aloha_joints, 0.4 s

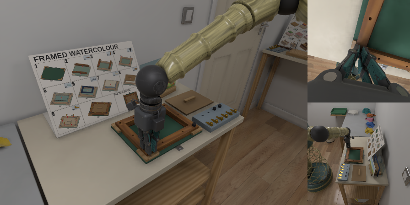R joints 107 25 58 110 97 62 -99, 657 -4 849, 0 0 -100, -4 -100 0, 9. Torso joints 626. Camera 289 323 1316, 63 -58 -52, -65 -76 5
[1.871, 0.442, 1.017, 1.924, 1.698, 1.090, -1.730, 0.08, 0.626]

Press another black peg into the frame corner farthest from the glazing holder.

[1.853, 0.438, 1.008, 1.915, 1.685, 1.077, -1.730, 0.00, 0.625]
